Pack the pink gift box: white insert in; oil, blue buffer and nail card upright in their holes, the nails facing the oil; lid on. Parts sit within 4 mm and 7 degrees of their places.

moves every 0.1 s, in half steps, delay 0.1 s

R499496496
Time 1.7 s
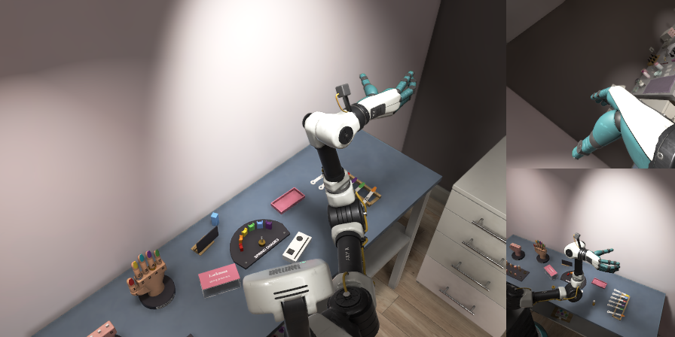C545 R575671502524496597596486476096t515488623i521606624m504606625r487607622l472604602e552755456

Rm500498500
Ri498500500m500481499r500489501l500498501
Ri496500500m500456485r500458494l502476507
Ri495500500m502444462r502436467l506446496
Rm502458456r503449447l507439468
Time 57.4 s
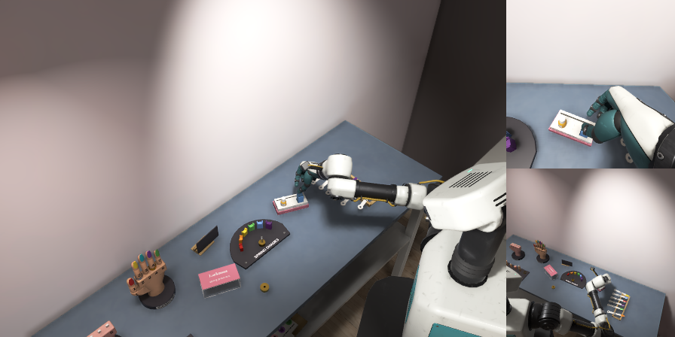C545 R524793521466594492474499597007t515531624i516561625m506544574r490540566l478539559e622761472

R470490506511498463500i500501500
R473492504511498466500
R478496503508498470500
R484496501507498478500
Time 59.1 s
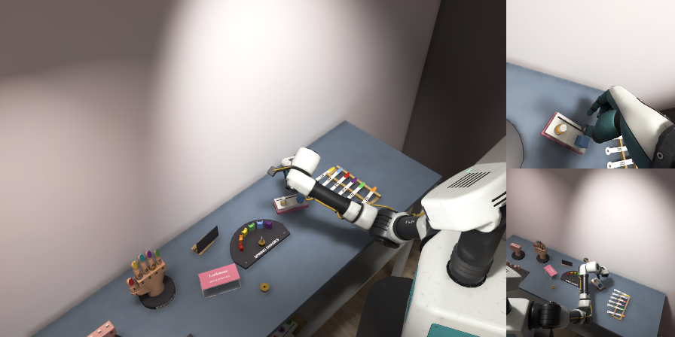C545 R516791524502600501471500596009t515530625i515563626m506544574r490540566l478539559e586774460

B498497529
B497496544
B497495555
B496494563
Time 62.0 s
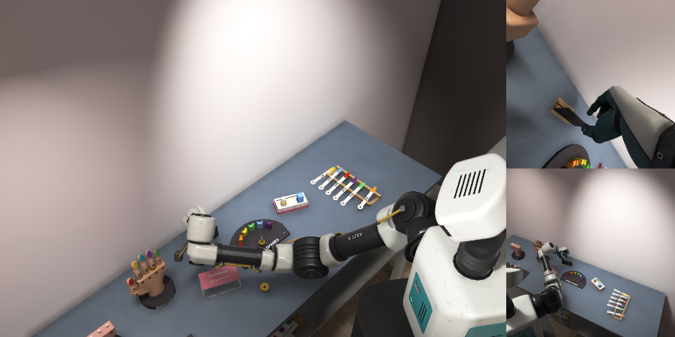C545 R446793474534587536427501569009t515530625i515563626m506544574r490540566l478539559e524764428

R497504495508500494500
R499500498
hold
hold
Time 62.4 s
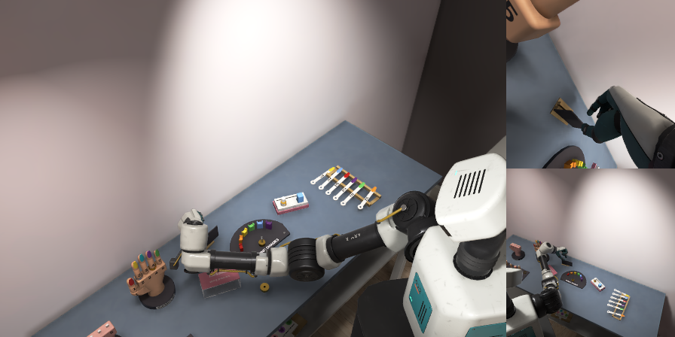C545 R445794474538584540427500568009t515530625i515563626m506544574r490540566l478539559e523763427

hold
hold
R507498503
R510500508
R515508511
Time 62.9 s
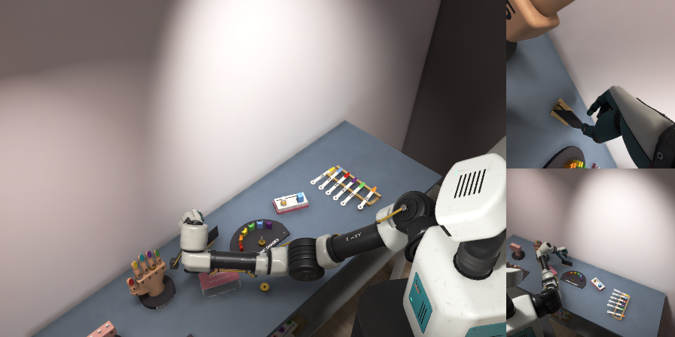C545 R445794474537584540427500568009t515530625i515563626m506544574r490540566l478539559e523763427

R515516511
R513524508500498500500
R507526503t500506500i501494500
R503522501
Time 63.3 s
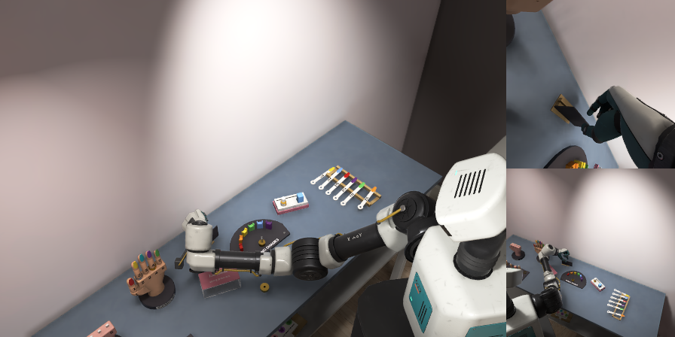C545 R447798477537584540427500568008t515530625i515563626m506544574r490540566l478539559e526765429

R502514499i501494500
R503506498t499505500i500494500
Rt499505500i500494500
Rt500505500i501494499
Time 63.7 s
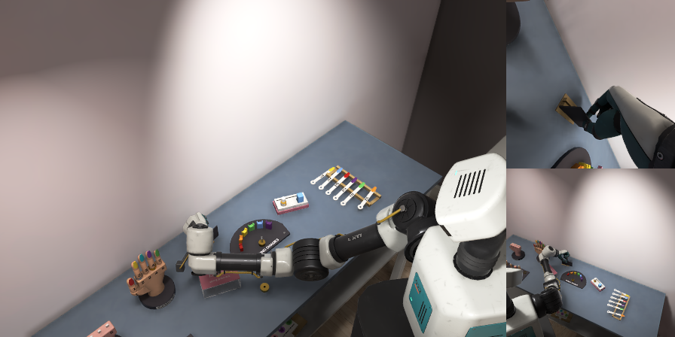C545 R447801477537584540427500568000t515537625i516556626m506544574r490540566l478539559e526766429

Rt501502499i501496499
Rt501506498i501493498m500500499r500500499
Rt501510496i501489496m500500497r500500497l501501498
R502496499t501513496i502487495
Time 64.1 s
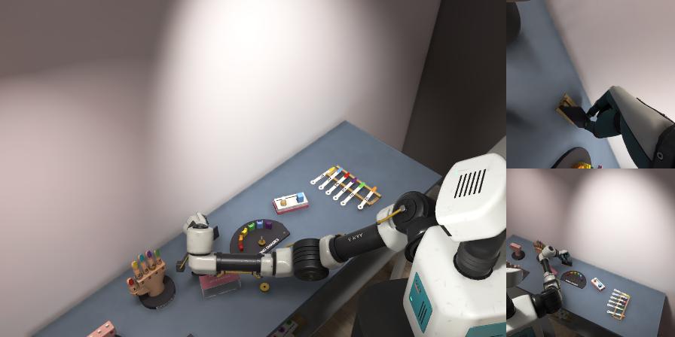C545 R447801477537584540427500568000t515538625i516554626m506544574r490540566l478539559e526766429

Rm500500497r500500497l501501497
Rm500500497r500500497
Rm500500497l500500498
Rt501511496m500500497r500500497l500500498
hold
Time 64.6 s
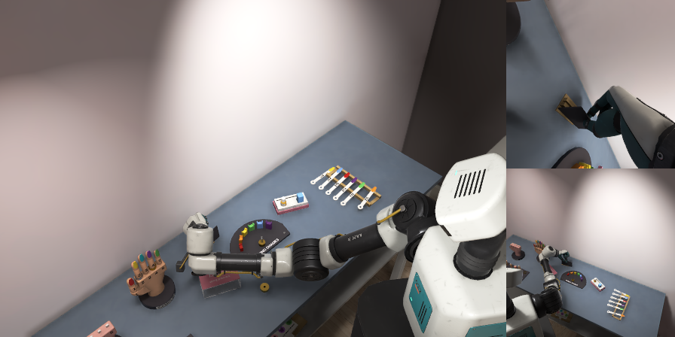C545 R447801477537584540427500568000t515539624i517553626m506544568r490540560l479540555e526766429

R501494497m500500497r500500497l500501498
hold
Rm500500497r500501497l500501498
R503496498
hold
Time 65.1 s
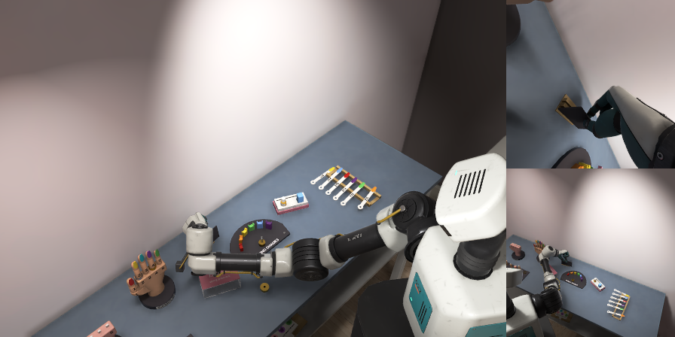C545 R447801477537584540427500568000t515539624i517553626m507544564r490541557l478541552e526766429

R503492498t502511496m500501498r499501499l500501499
R503484498
R502468499
R503448498500496500500
R503436498500486500500
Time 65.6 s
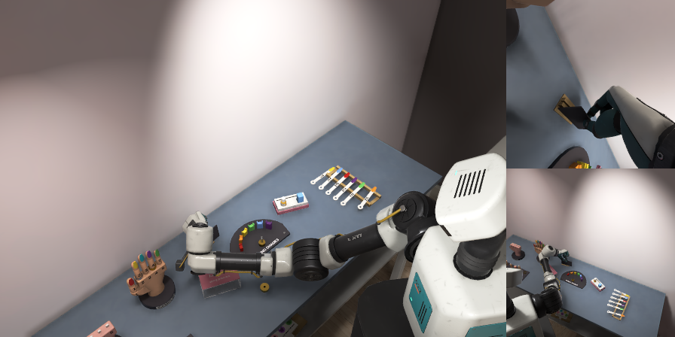C545 R447799477537584540427500568000t515539624i517553626m507545563r490542556l478542551e526766429

R505434494500476500500
R507444493500466500500
R506456491500462500500
R506470491500460500500
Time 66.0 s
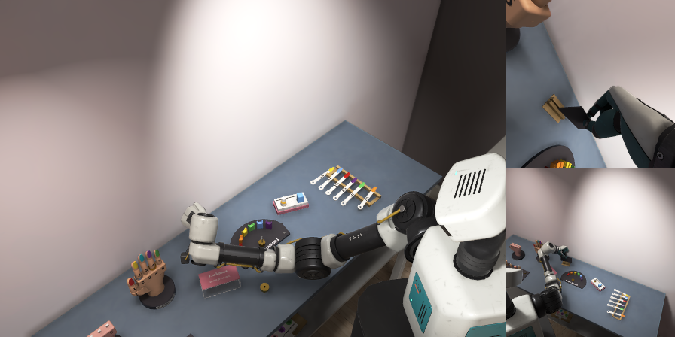C545 R447787476531584545417500556000t515539624i517553626m507545563r490542556l478542551e529768431

R506478491501460502500
R507484493501460502500
R509488492500460500500
R507490493500460500500
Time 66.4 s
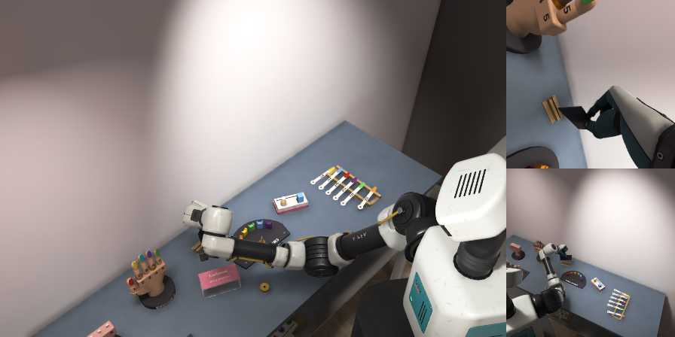C545 R448783475516584552405499531000t515539624i517553626m507545563r490542556l478542551e535772435

R507492493500460500500
R507494493501460502500
R507496493498460501500
R507496493498458501500
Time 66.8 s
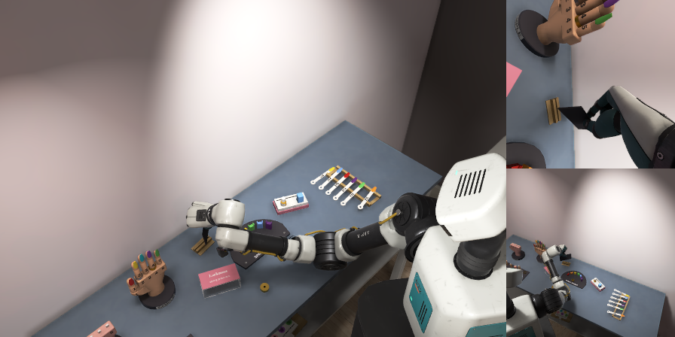C545 R448782474502583555400499504000t515539624i517553626m507545563r490542556l478542551e542775442

R507496493498460501500
R507496493500460500500
R505496494500460500500
R507496495498458501500
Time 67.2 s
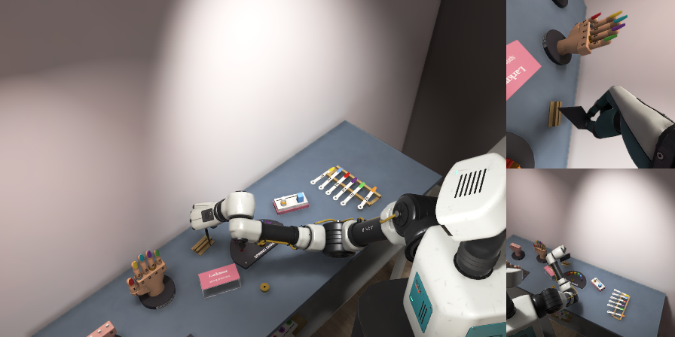C545 R449782473484584553404499473000t515539624i517553626m507545563r490542556l478542551e551774455

R508496494498458501500
R508496494498460501500
R505496494498460501500
R505496494498460501500
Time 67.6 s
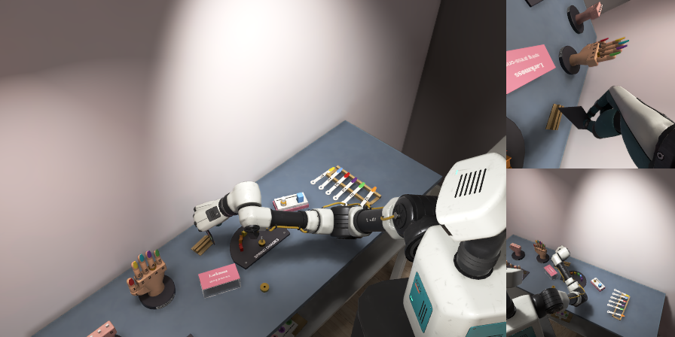C545 R449782472472584547413498450000t515539624i517553626m507545563r490542556l478542551e556770465

R507496495498460501500
R505498497500460500500
R505496497500458500500
R504496495498458501500
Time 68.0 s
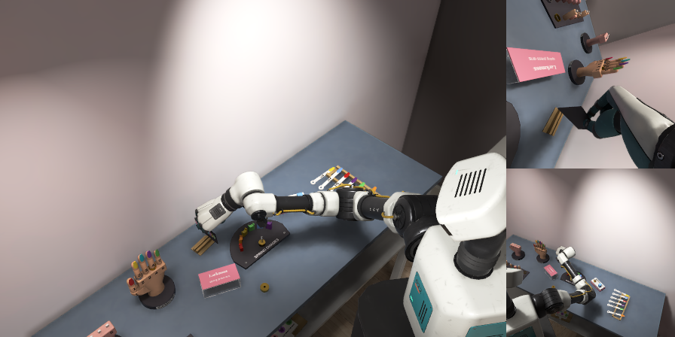C545 R449782471460584537430498428000t515539624i517553626m507545563r490542556l478542551e560762476

R505496497498458501500
R505496497498460501500
R504496495500462500500
R504496495500466500500
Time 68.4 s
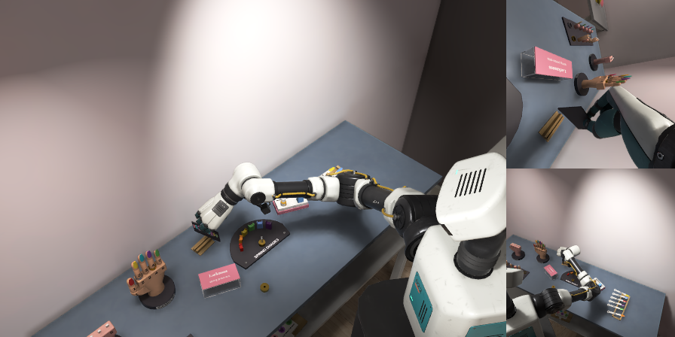C545 R449782470450583524453497412000t515539624i517553626m507545563r490542556l478542551e561754482

R504496495498472501500
R502496496498480501500
R503496498499486498500
R503496498499492498500
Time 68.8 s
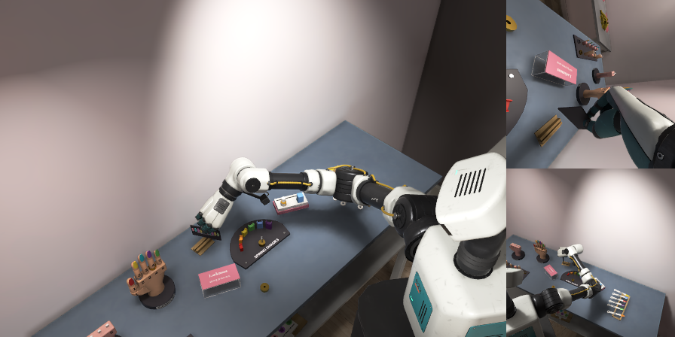C545 R450782469446583513472497404000t515539624i517553626m507545563r490542556l478542551e559751483

hold
hold
hold
B499499500
B495496500
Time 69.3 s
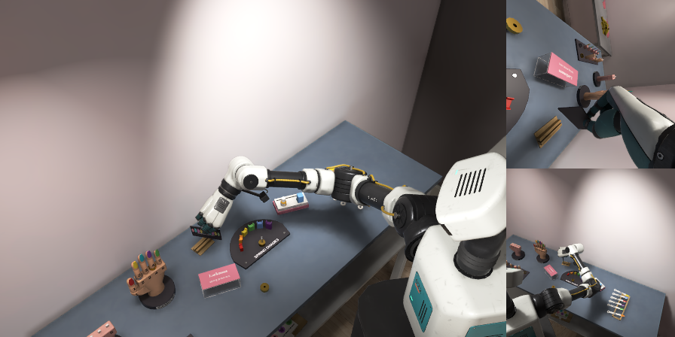C545 R450782469446584511475496403000t515539624i517553626m507545563r490542556l478542551e558751483

R502496499 B489492500
B482488501
B476485501
B472481500
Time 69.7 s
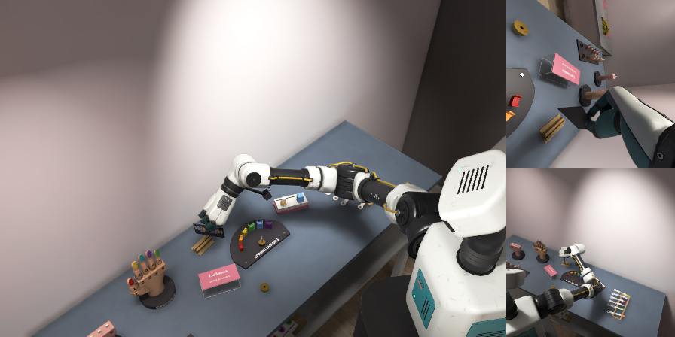C545 R453782472447584511475497403000t515539624i517553626m507545563r490542556l478542551e562751487

B468478500
B466476500
B463475500
B461474500
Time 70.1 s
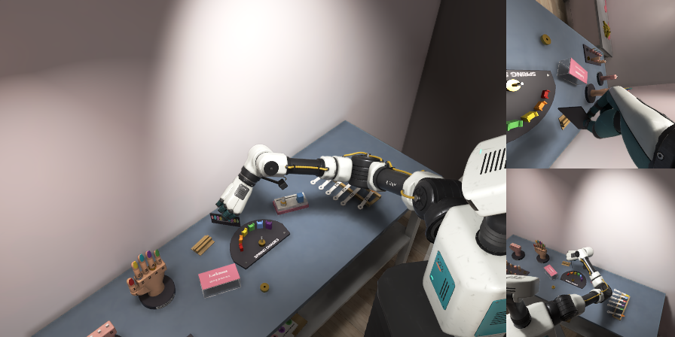C545 R466782483446584511475496403000t515539624i517553626m507545563r490542556l478542551e574751498

B461474501
B462474501
B463475500
B465476500
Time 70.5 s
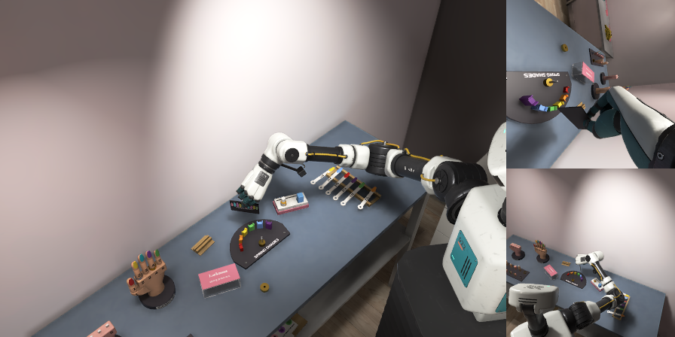C545 R481782496446584511475496403000t515539624i517553626m507545563r490542556l478542551e589751510

B469479501
B474482501
B479485500
Rt503512496r500501499 B484489500
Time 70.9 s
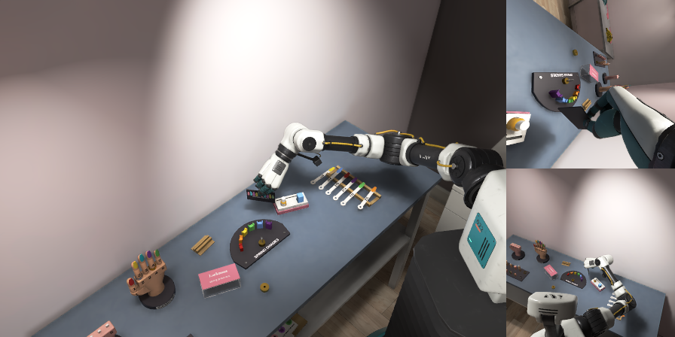C545 R494782507446584510476496403000t515539624i517553626m507545563r490542556l478542551e601751521

B489493500
hold
hold
hold
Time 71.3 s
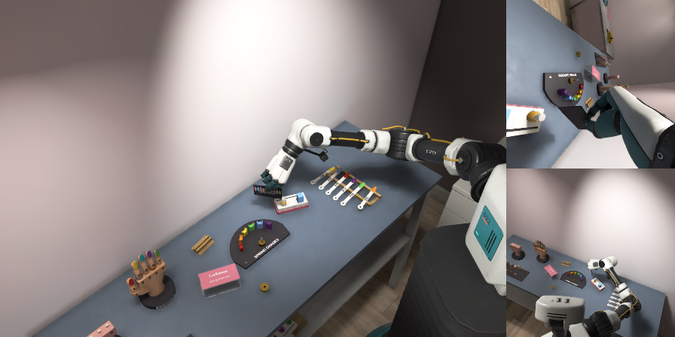C545 R498782511446584510475496403000t515539624i517553626m507545563r490543556l478542551e606751525

hold
hold
hold
hold
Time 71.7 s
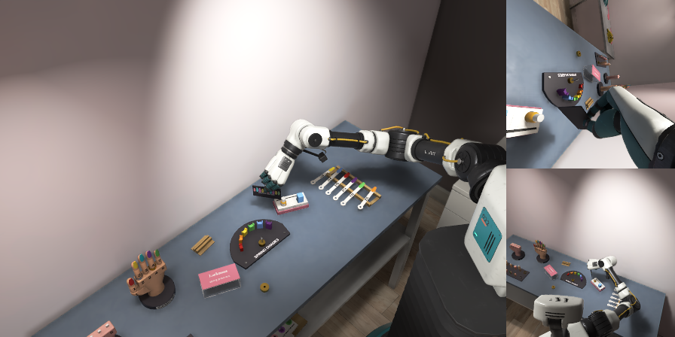C545 R498782510446584511475497403000t515539624i517553626m507545563r490543556l478542551e606751525

hold
hold
R504494499498498501500
R508490504497496502500
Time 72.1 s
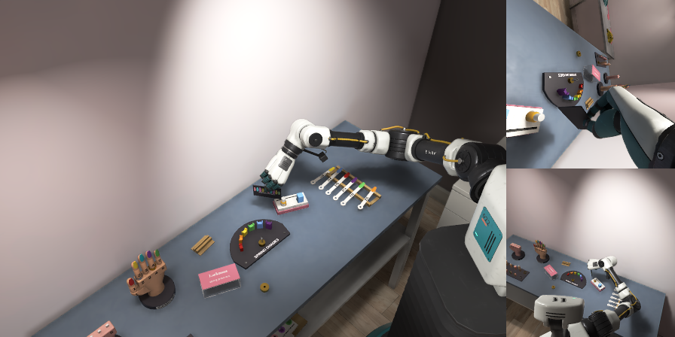C545 R498782510446584510476496403000t515539624i517553626m507545563r490543556l478542551e606751525

R514486510495492503500
R520480515495486506500
R522478521491482508500
R520476532487478509500
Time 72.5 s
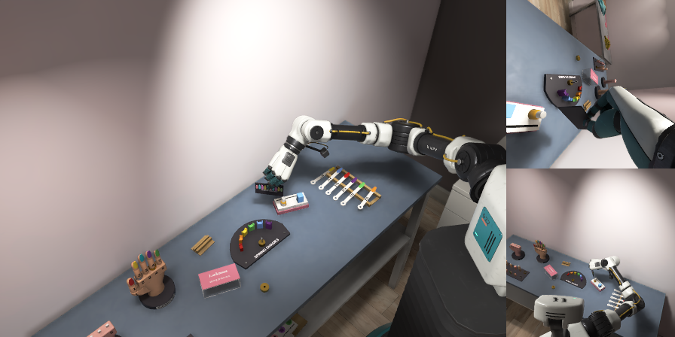C545 R500780513443582504482492402000t515539624i517553626m507545563r490543556l478542551e608746529

R515484543484474509500
R515490546481470511500
R534502532480470509500
R557512524480470509500
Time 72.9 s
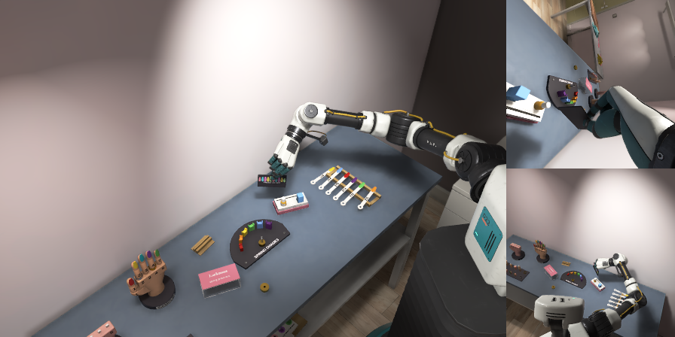C545 R503778520439578484501480402000t515539624i517553626m507545563r490543556l478542551e606740531

R565532521481472508500
R557550519483476507500
R539556514485482503500
R524548510489486502500
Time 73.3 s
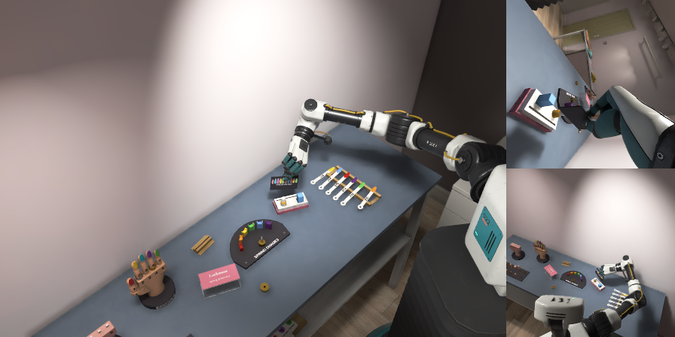C545 R514785524440571464519469407000t516539624i517553626m507545563r490543556l478542551e606741531

R515534504493490500500
R511520502497494499500
R507508500
hold
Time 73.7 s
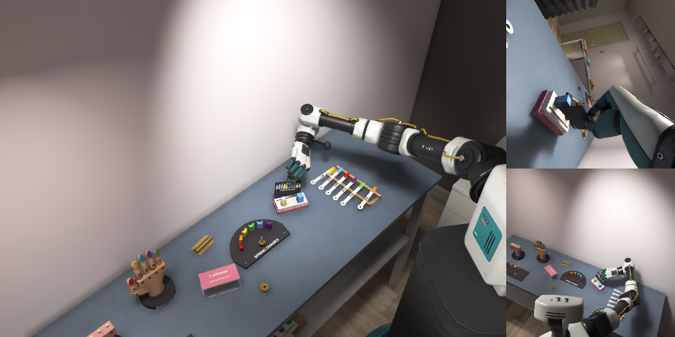C545 R517792525442569457525464410000t516539624i517553626m507545563r490543556l478542551e600745526

hold
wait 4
R505496497
hold
hold
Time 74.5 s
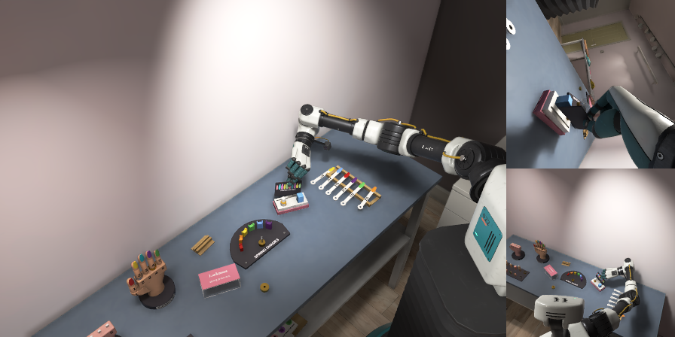C545 R517792525442569457525465410000t516539624i517553626m507545563r490543556l478542551e600745526

hold
R505496497501498502500
R509500496501496502500
R512502497502496503500
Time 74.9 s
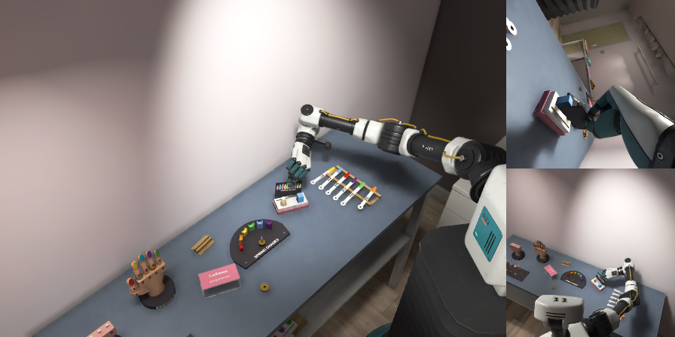C545 R517792525442569457526465410000t516539624i517553626m507545563r490543556l478542551e600745526

R511502498
R508502497501498502500
R505504497
R502504496
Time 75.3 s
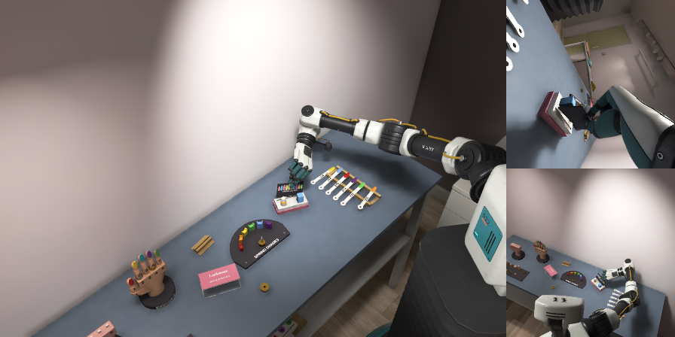C545 R519794525442568456528466410000t516539624i517553626m507545563r490543556l478542551e600745526

R503502498
R502500499
R503500501503500501500
R503498501506500501500
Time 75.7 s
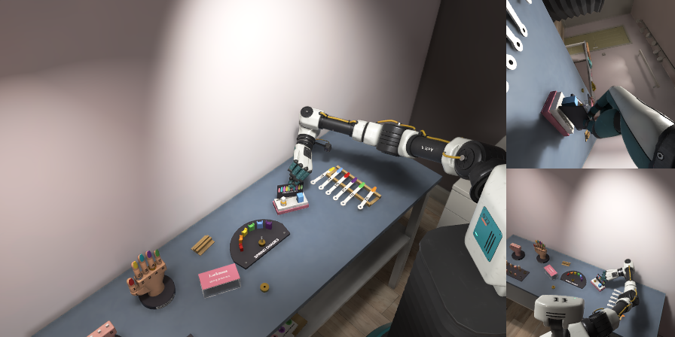C545 R518795526442568456528466410000t516539624i517553626m507545563r490543556l478542551e599746525

R504498499512502504500
R507498493518502505500
R510498486521502505500
R511496485521502505500
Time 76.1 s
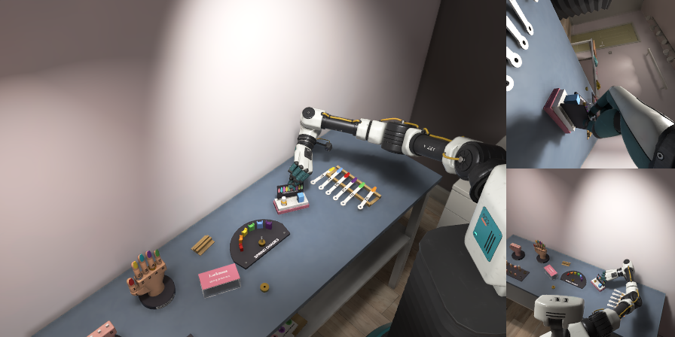C545 R519796526440571463528475407000t516539624i517553626m507545563r490543556l478542551e603745527

R511498485521502502500t501512496
R510500483520502501500
R504502485515500497500
R500504490509500492500
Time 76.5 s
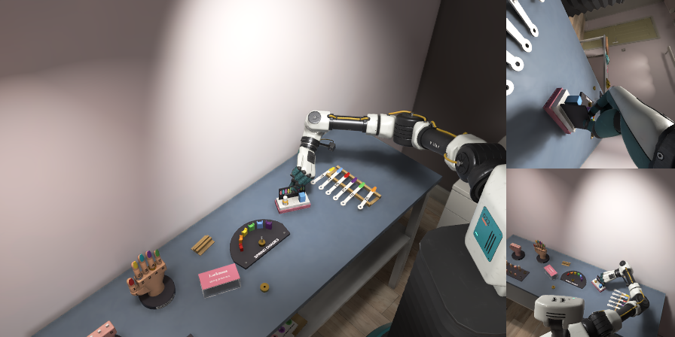C545 R520796523439574474527488404000t515539624i517553626m507545563r490543556l478542551e612741533

R502496499500500500500
hold
hold
hold
